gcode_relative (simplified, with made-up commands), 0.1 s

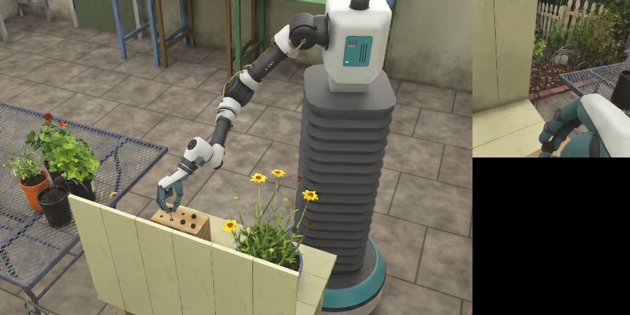R 419 -618 173, 50 2 -87, 32 -93 16, 7, tips 14 35 123, 24 57 125, 6 57 125, -10 42 56, -22 42 51. Base. Camera 1596 -292 1269, -80 -7 -59, -7 100 -2

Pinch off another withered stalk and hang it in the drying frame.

G91 G1 X0.2 Y-0.2 Z-9.8 A0.0 B0.0 C0.0 S0.0
M100 (thumb) 0.2 -2.9 1.6
M100 (index) -0.5 1.8 0.5
M100 (middle) 0.3 1.9 0.8
